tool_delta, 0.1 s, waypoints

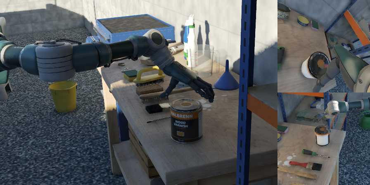R 127 463 1132, 1 100 -1, 96 -1 -29, 96, tips 15 -35 107, 21 128 109, 4 129 110, -13 129 106, -29 120 89. Camera 597, -2 35 94, 100 7 0

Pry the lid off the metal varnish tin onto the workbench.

R502502516500500499500t500514511i500479515m500480514r500480514l502480515
